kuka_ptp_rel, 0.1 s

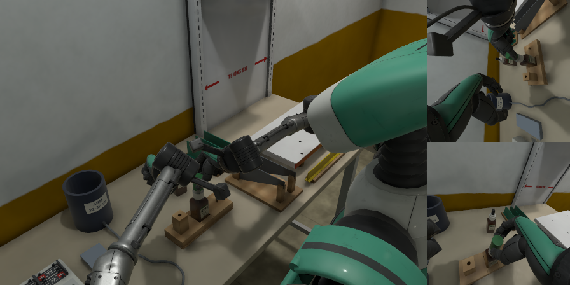R joints 81 33 -79 123 30 -110 131, 492 -56 153, 38 22 -90, 66 -74 10, 23, tips 15 28 125, 24 66 125, 7 66 125, -10 41 61, -22 40 56. L joints 111 56 -94 127 64 -58 10, 493 95 208, 44 23 -87, -49 87 -1, 40, tips 15 -19 124, 24 -74 125, 7 -74 125, -10 -40 66, -21 -39 59. Torso joints 237. Base. Camera 13 514 767, 50 -66 -56, -81 -58 -3

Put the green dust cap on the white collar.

R: PTP_REL {A1 0.02, A2 -0.30, A3 -0.28, A4 -0.42, A5 0.03, A6 -0.25, A7 -0.35}
R: GRIP(8.4)
L: GRIP(39.3)
